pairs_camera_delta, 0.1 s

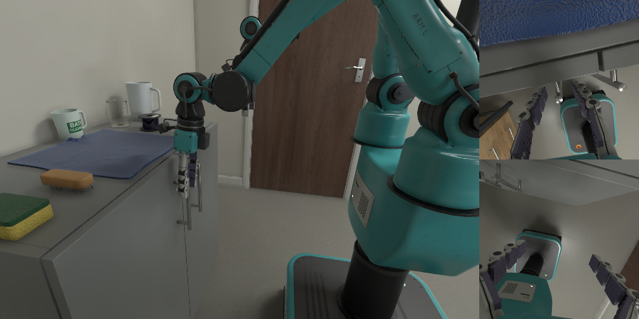R 30 -163 848, -3 93 38, 19 -36 91, 116. L -140 70 655, -13 91 39, 18 -36 91, 50. Camera 1044, 3 -93 -37

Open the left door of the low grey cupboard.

R: position x=+0 y=+0 z=+0 | L: position x=-1 y=+2 z=+1 rotation rx=+0.0 ry=+0.0 rz=+0.1
